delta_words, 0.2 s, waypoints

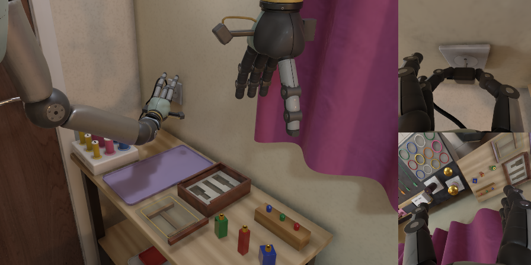R 114 221 512, 0 100 0, -27 0 96, 126, tips 0 -75 145, 23 74 147, 0 74 147, -23 74 147. L -110 485 1208, 26 -14 96, -9 98 17, 33, tips 0 25 144, 23 -78 145, 0 -25 146, -23 -78 145. Base. Camera 673, 0 47 88, 100 0 0

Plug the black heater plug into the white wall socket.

R right 0i500500500m500500500r500500500 L right 3 up 1 away 2 tipaway 0 close 14t500460478i500499500m500556461r500499499 B500500500
